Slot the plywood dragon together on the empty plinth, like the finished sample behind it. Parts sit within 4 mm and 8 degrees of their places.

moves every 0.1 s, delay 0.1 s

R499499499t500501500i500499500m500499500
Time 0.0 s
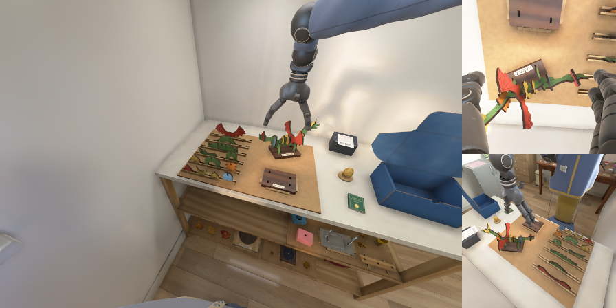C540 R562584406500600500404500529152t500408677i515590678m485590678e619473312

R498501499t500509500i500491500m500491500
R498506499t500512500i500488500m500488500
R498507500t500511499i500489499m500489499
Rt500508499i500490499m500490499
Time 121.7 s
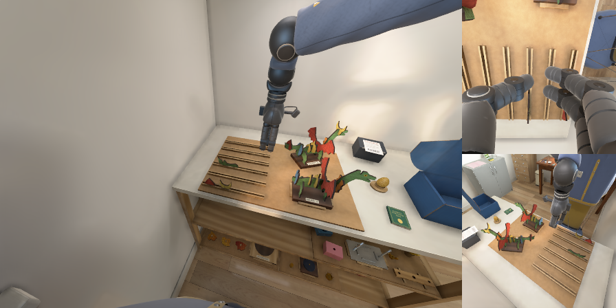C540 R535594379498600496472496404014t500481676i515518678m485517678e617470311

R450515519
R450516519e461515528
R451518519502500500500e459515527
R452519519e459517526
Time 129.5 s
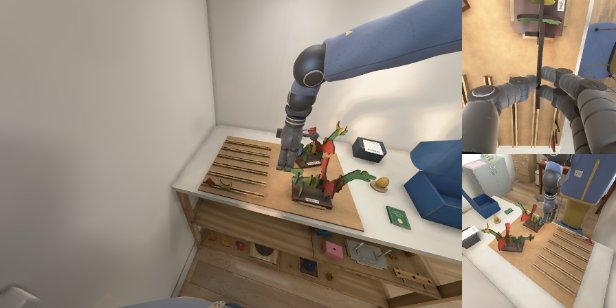C540 R552607363500600497473497404000t500488675i515510678m485509677e633476305

R499504499t500526486m500479490
R498504499
R498505499
hold
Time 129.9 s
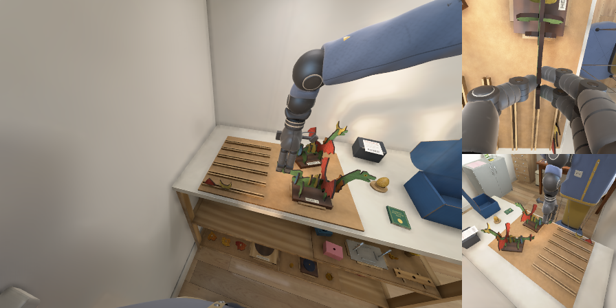C540 R552609363500600497473497404000t500488675i515510678m485509677e633478306

R499501499
hold
hold
hold
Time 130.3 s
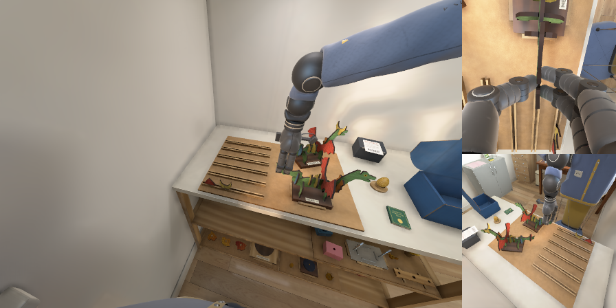C540 R552610363500600497473497404000t500488675i515510678m485509677e633478307

Rt500520490i500483492m500484493
Rt500507497i500494498m500494498
Rt500499500i500501500m500501500
Rt500498500i500502500m500502500
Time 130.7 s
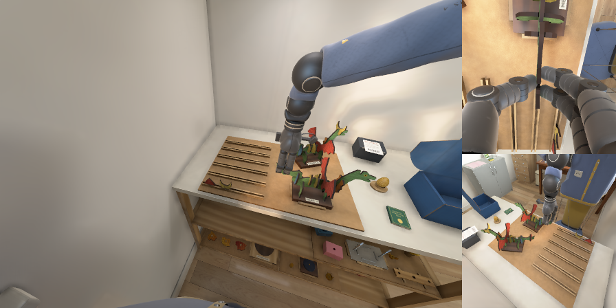C540 R552610363500600497473497404002t500486676i515511678m485510678e633478307

Rt500497500i500503500m500503500
Rt500497500i500503500m500503500
hold
Rt500499500i500504500m500504500
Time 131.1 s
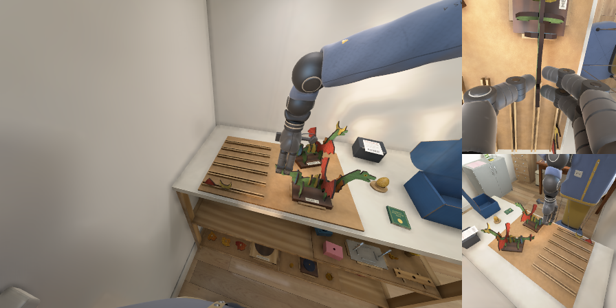C540 R552610363500600497473497404009t500483676i515514678m485514678e633478306

Rt500499500
Rm500503500
Rt500499501
Ri500501500
hold
R499498500
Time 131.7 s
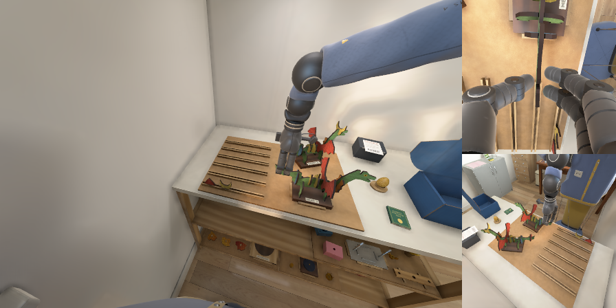C540 R552610363500600497473497404014t500481677i515517678m485517678e633478307

R499490500
R498481500
R493472500e495485491
R486469499
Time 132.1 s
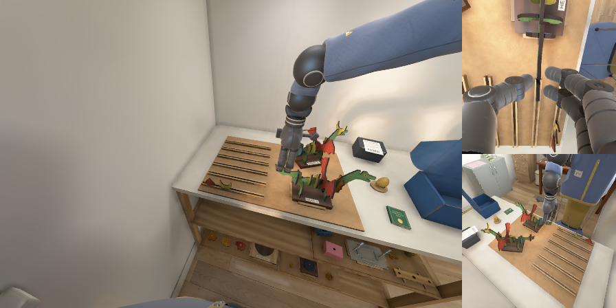C540 R551604363500600497473497404014t500481677i515518678m485517678e632474304

R471473499
R457482498501500500500
R448492498e468495519
R446500496e465498522
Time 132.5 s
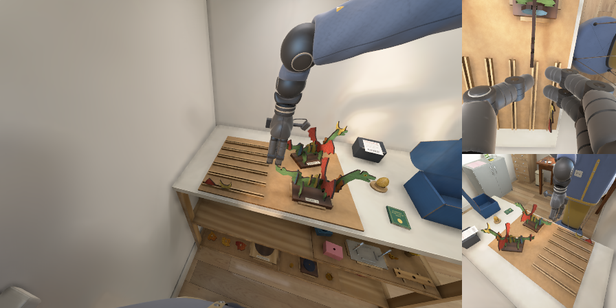C540 R536596363500600498473498404014t500481677i515518678m485517678e622469307

R446506496e464502525
R447509496
R448514496
R449518496501500501500
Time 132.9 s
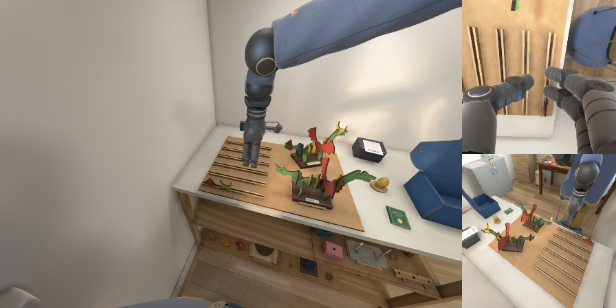C540 R517599361500600498473498404014t500481677i515518678m485517678e610470315

R452523497e464515526
R457526497
R467529497501501500500
R478529497
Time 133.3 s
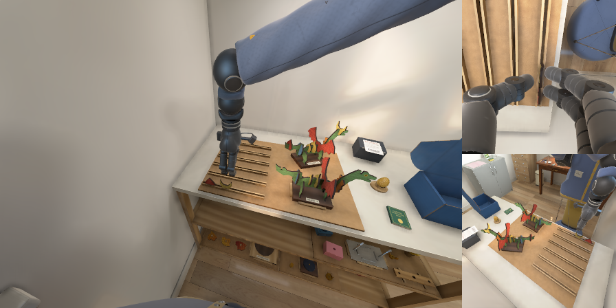C540 R497611360500600498472499404014t500481677i515518678m485517678e591477328

R489524498501500501500
R496516499
R499507499
R499502499
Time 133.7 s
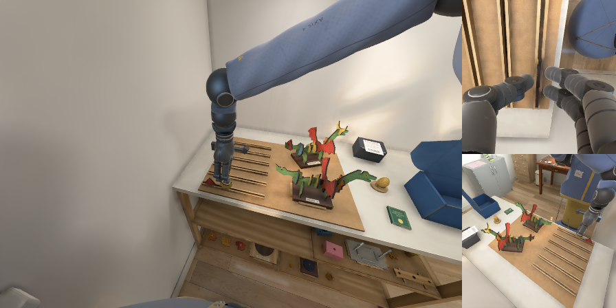C540 R495619359499600499472499404014t500481677i515518678m485517678e589482332

hold
hold
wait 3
R499500499
hold
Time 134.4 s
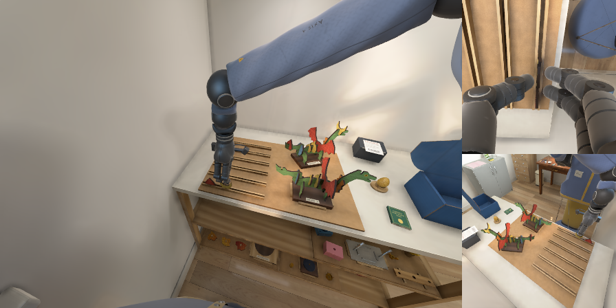C540 R495619359499600499472499404014t500481677i515518678m485517678e589483333

hold
hold
R499504499t500497500i500503500m500503500
R499511499e497506505
R498518499
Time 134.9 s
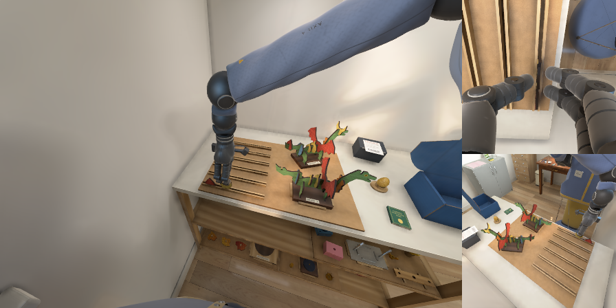C540 R495620359499600499472499404017t500480677i515519678m485519678e589483333

R498521499
R499521499
R499518499
R499513500
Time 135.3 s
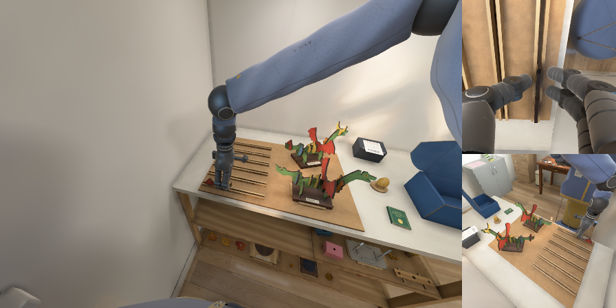C540 R495630359499600499472499404020t500478677i515520678m485520678e587490337

R499509499
R499504499
hold
hold
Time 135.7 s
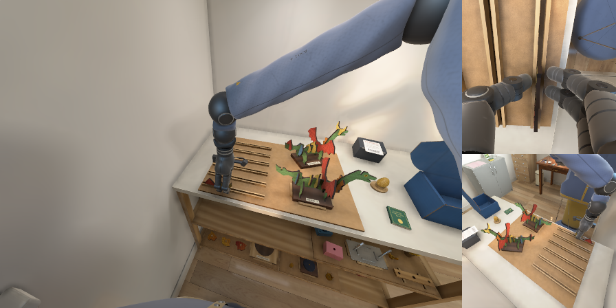C540 R495633359499600499472499404020t500478677i515520678m485520678e587491338

hold
Rt500506500i500495500m500496500
hold
Rt500506500i500495500m500496500
Rt500506500i500495500m500495500
Rt500505500i500495500
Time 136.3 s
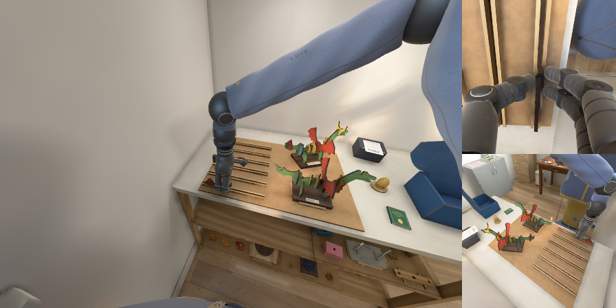C540 R495633359499600499472499404009t500485677i515515678m485516678e587491338

Rt500506500i500495500m500495500
Rt500501500i500499500m500499500
Rt500511494i500491496m500492496
Rt500522488i500483492m500484493
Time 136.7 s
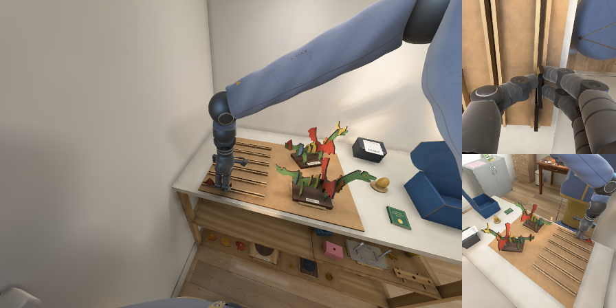C540 R495633359499600499472499404003t500488677i515513679m485514678e587491338

Rt500529482i500477488m500478489
R499495499t500528484
R499486499i500477489m500478490e500491495
R501476499500501500500e504484490
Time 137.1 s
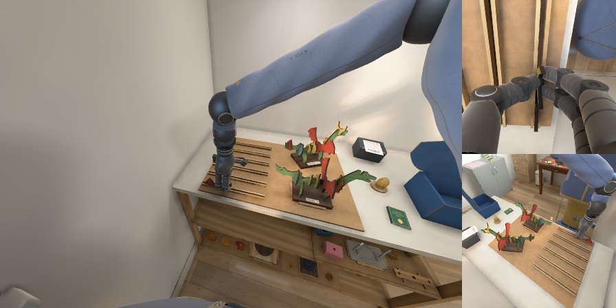C540 R495632359499600499472499404000t500490676i515512678m485512677e587490337

R505468498500503500500
R516464497500507500500
R529464496499513500500
R539467495499517500500
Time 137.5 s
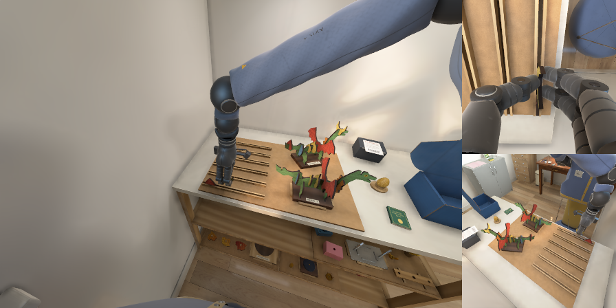C540 R500619359499600500466499406000t500490676i515512678m485512677e597482330

R543470493499518500500e545488473
R544473493499518500500e545488471
R546475493499519500500e545491470
R547476493499519500500e545494468
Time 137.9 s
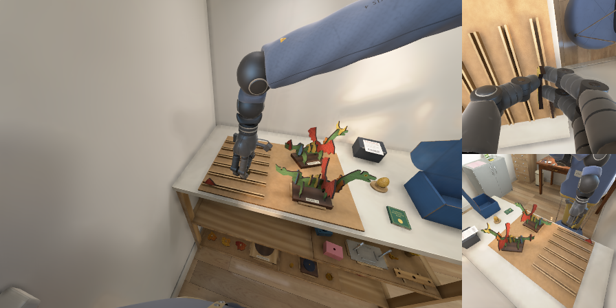C540 R518607356498600499442498418000t500490676i515512678m485512677e616477318

R547477493499519500500e544496467
R547479493499518500500e542498466
R548479494499518500500e541499465
R548480493499518500500e540501464
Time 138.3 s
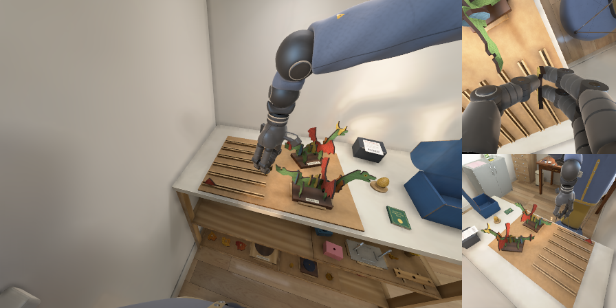C540 R538598354496600499423496437000t500490676i515512678m485512677e635475303

R548480493499518500500e538501463
R548482493499518500500e536503462
R549482493499519499500e534504462
R549483493500519499500e533505461
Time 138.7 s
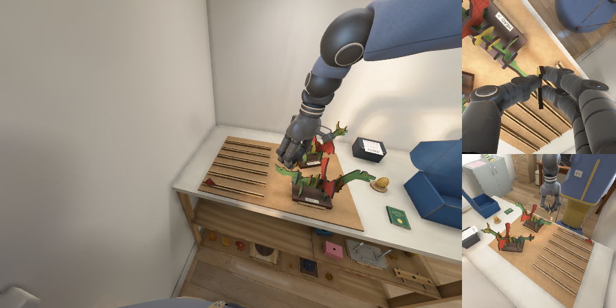C540 R556591352495600499410495456000t500490676i515512678m485512677e647475290

R549484493500518500500e531506461
R549484493500518500500e529508461
R550485493499518500500e527510463
R550487493499518500500e520502460
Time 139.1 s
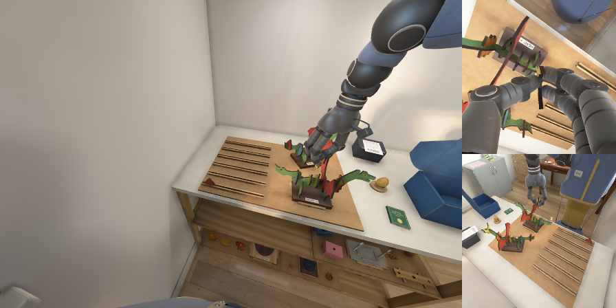C540 R580584349493600501401493485000t500490676i515512678m485512677e663479269

R550489493500519499500e515496459
R549490493500519499500e516501462
R549493493500518500500e519511467
R544500494500515500500e518515474
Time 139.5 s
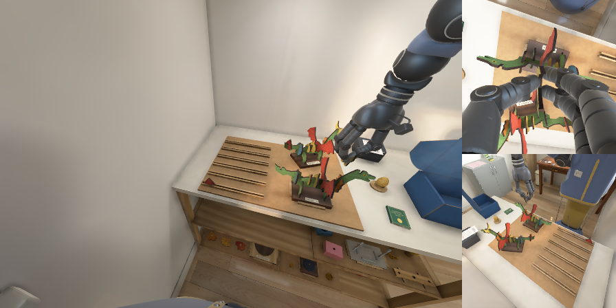C540 R602580347492600502401492512000t500490676i515512678m485512677e671480253

R536507496500512499500
R522511498500507499500
R508513499500503499500
R500510499
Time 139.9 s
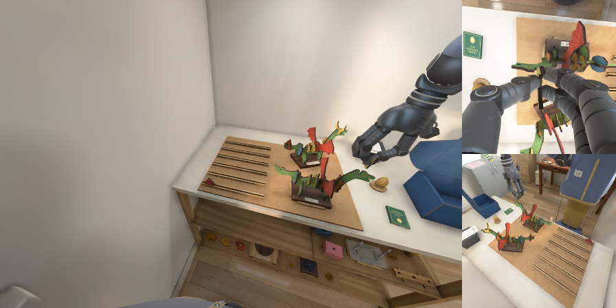C540 R615583345492600503404491527000t500490676i515512678m485512677e675486248

R498505499
hold
hold
hold
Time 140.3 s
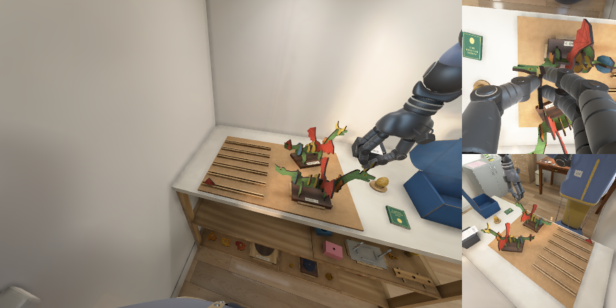C540 R615586345493600503404492527000t500490676i515512678m485512677e675486249

R499499500500501501500
R499499500500501503500
R500500499501502505500
R500502499501502505500
R499503499501501504500
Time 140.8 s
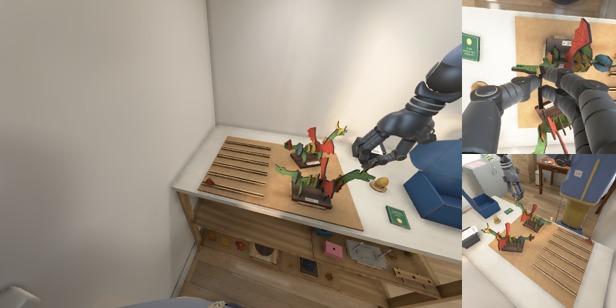C540 R616586345488599504405487529000t500490676i515512678m485512677e678490246

R498504500
R498504500500500501500
R498504499
R498504499
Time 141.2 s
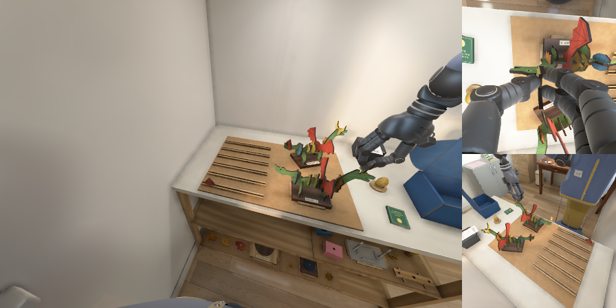C540 R615588346485599504406485529000t500490676i515512678m485512677e679492246

R498505499e501502499
R498505499
R498504499
R498503500
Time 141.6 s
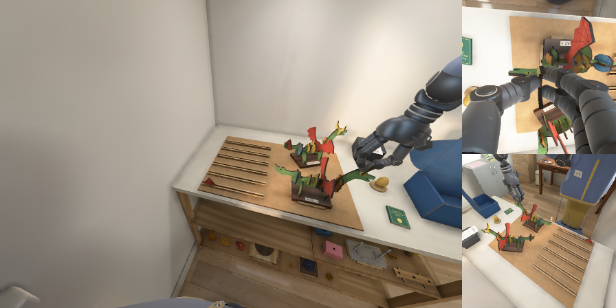C540 R615590345485599504406485529000t500490676i515512678m485512677e679492246

hold
hold
hold
hold
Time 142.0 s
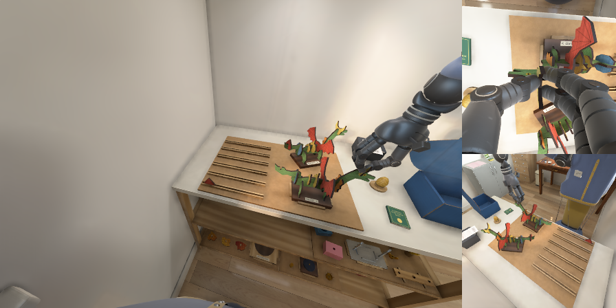C540 R615591346485599504406485529000t500490676i515512678m485512677e679492246

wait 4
Rt500517492i500485494m500486494
Rt500503499i500497499m500497499
Rt500499500i500501500m500501500
Rt500498500i500502500m500502500
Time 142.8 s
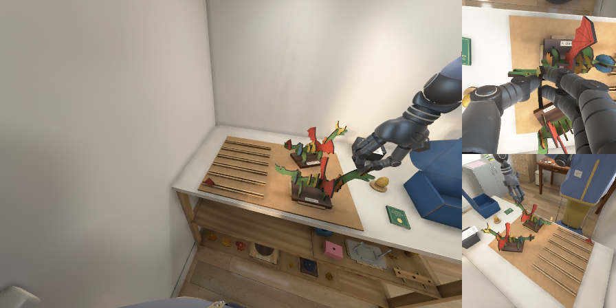C540 R615591346485599504406485529001t500489676i515512678m485513677e679492246

Rt500497500i500503500m500503500
Rt500496500i500503500m500504500
Rm500503500
Rm500500499
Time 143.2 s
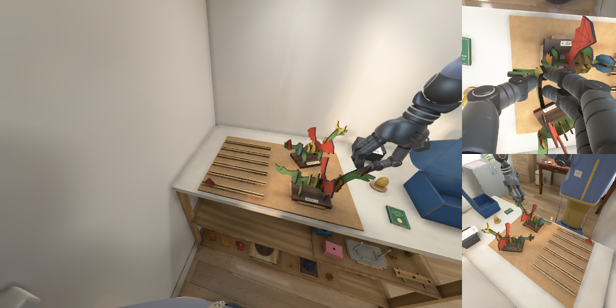C540 R615592346485599504406485529009t500485676i515516678m485517678e679492246

Rt500498500m500499500
hold
Rt500499499
hold
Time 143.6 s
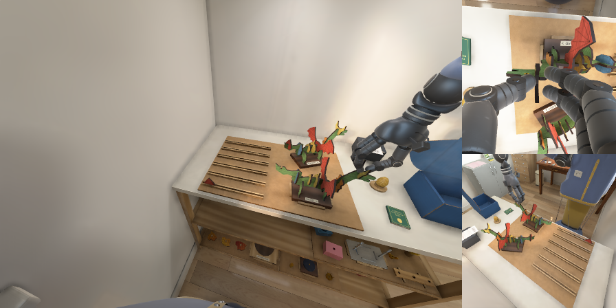C540 R615592346485599504406485529011t500483676i515517678m485517678e679492246

hold
Rt500498501
hold
Ri500501500m500501500
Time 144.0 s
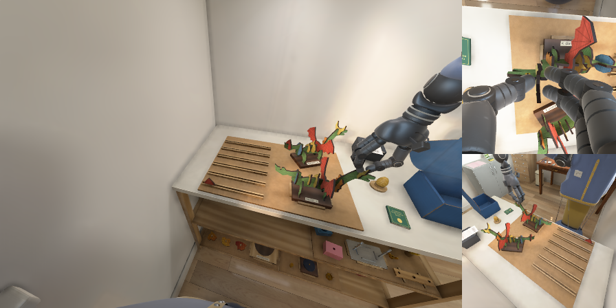C540 R615592346485599504406485529012t500482676i515517678m485516678e679492246

hold
hold
hold
hold
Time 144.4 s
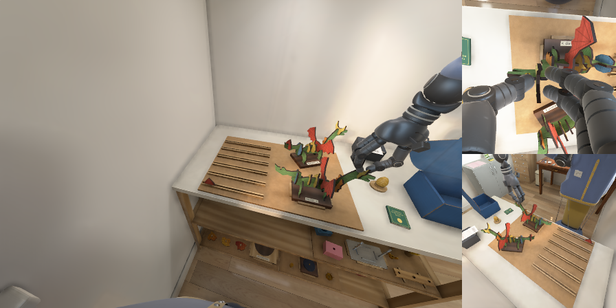C540 R615592346485599504406484529013t500482676i515518678m485517678e679492246

hold
R500489499
R501480499
R496475499500499500500
R488476500500497499500
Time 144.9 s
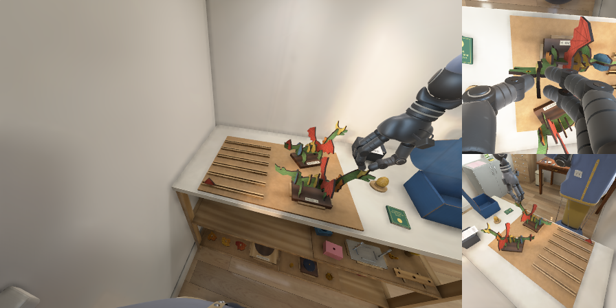C540 R615587345485599504406484529013t500482676i515518678m485517678e679490245

R472481503500492499500t500499501e487483513
R457488506500487499500e482480524
R447495508500484498500e479481533
R444499508500483499500e478484537
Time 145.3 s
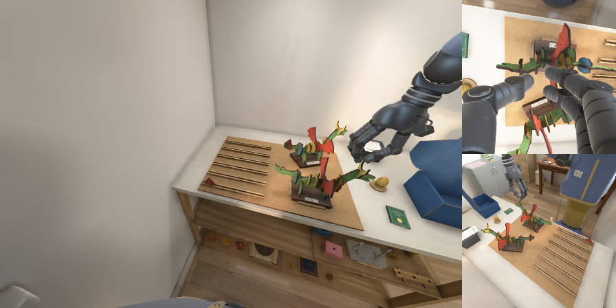C540 R603580347486599503402486516014t500481677i515518678m485517678e671482254

R444502507500483499500e476486538
R445504507500483499500e475488538
R445506507500483499500e474490539
R445506508501482500500e472491539
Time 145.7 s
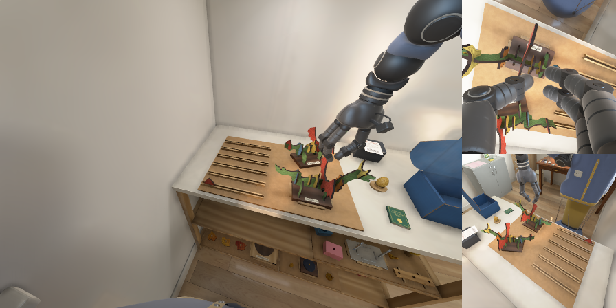C540 R580582350489599499401489492014t500481677i515518678m485517678e659475271

R445507508501482500500e470492539
R445508507501483500500e468493538
R445509507501483499500e466495539
R445509507501483499500e464496539
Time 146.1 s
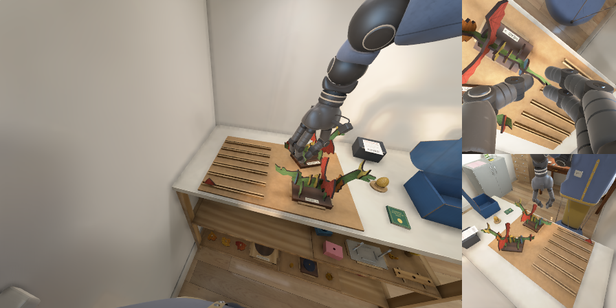C540 R558586353491600497406491467014t500481677i515518678m485517678e644470288

R445510508501483500500e462497538
R446511508501483500500e460498536
R446512508501482500500e458500536
R446512508501482499500e456501535
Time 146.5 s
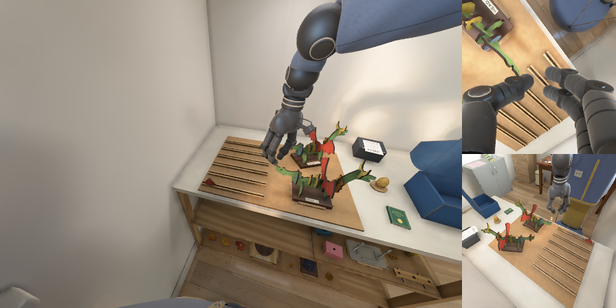C540 R535591356494600496417492445014t500481677i515518678m485517678e625468303

R446513507502483499500e455502533
R446514507502483500500e455504531
R447515507502483500500e454504528
R447515507502483500500e452505527
